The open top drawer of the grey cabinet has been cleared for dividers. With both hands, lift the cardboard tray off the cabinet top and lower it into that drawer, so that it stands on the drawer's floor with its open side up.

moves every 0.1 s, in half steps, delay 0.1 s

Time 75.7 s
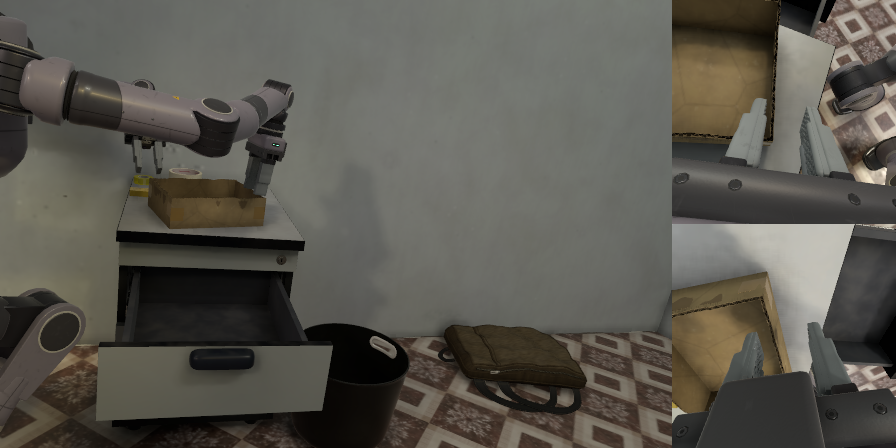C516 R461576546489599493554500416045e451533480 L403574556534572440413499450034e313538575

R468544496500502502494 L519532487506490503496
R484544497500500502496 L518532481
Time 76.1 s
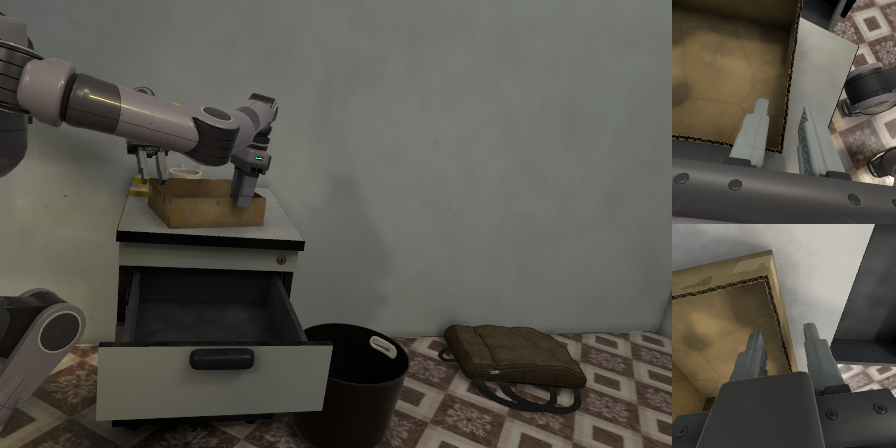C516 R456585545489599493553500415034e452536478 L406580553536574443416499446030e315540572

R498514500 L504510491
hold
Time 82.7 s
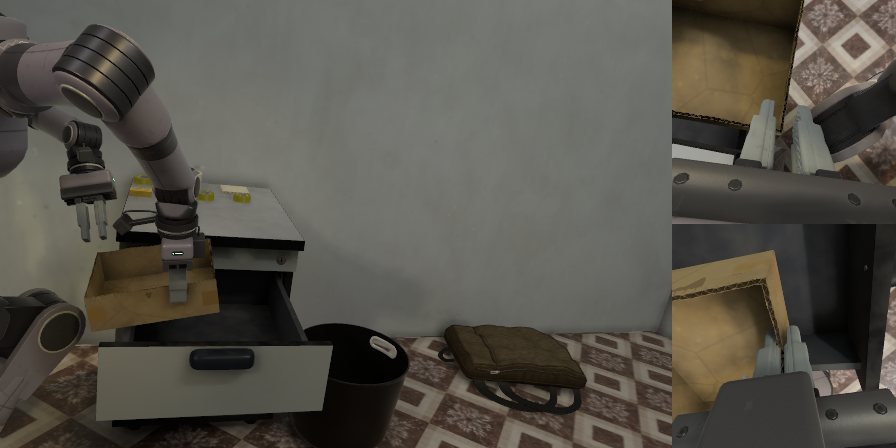C516 R446610470505599515530513406007e437512404 L395593499534580451407523472020e318545569

L479450526500502500537
L484466519
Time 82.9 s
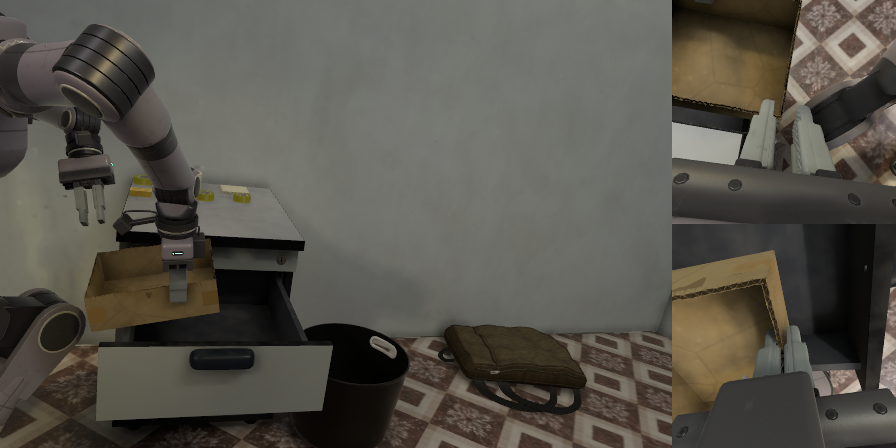C516 R446610470505599515530513406007e437512404 L392588502534580450407523472020e315542572

L491478513
L497490506
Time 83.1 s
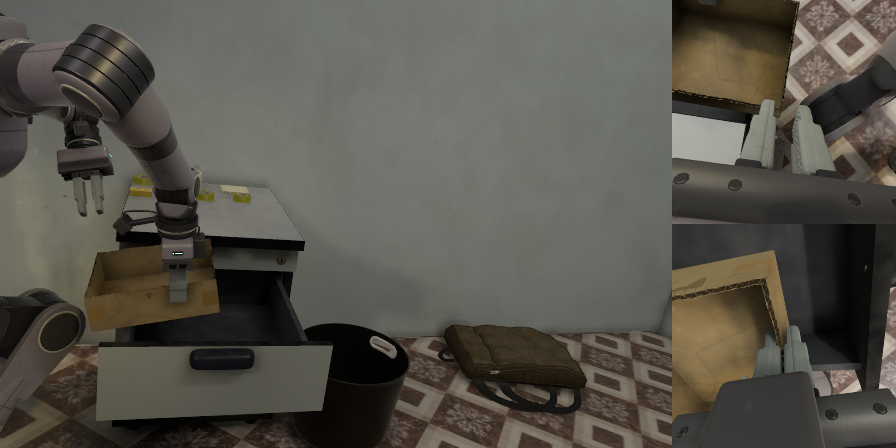C516 R446610470505599515530513406007e437512405 L391585503534580450407523473020e314541573

L499498504
hold
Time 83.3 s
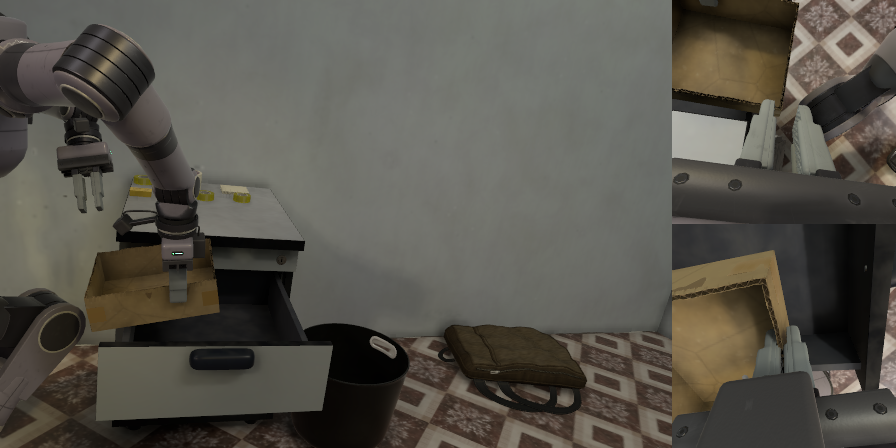C516 R446610470505599515530512406007e437512405 L391585504534580450406523473043e314540574

L500500500
hold
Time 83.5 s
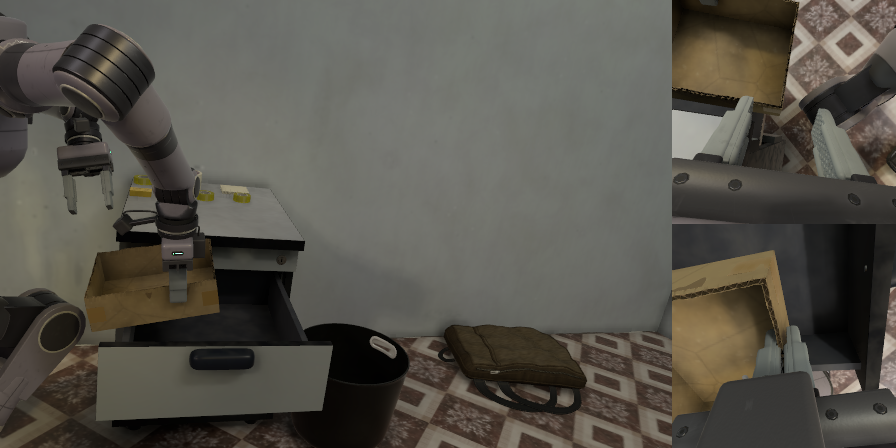C516 R446610470505599515530512406007e437512405 L391585504534580450406523473057e314540574

hold
R502502500500500500500
R506506501499500504500
R511510504494500509500
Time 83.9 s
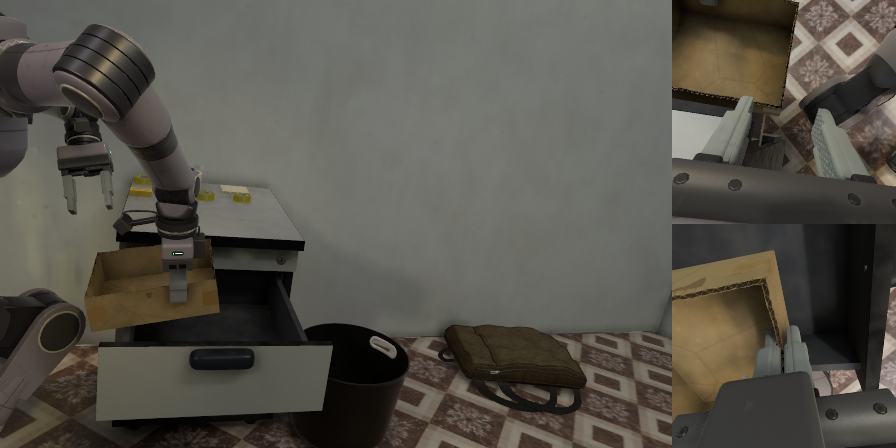C516 R446610470504599514530513406007e437512405 L391585504534580450406523473057e314540574

R520512504489498516500
R524516505482498521500
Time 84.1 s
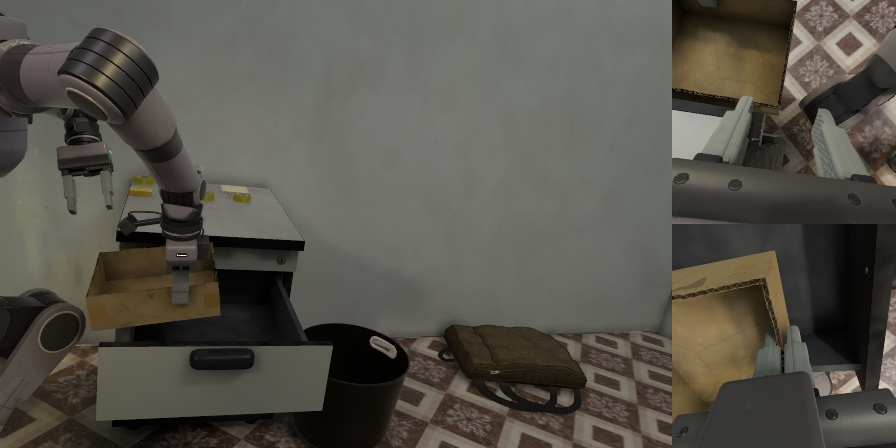C516 R448611471499599511530511405007e440514407 L391585504534580450406523473057e314540574

R526522503479500522500
R526528503479502522500
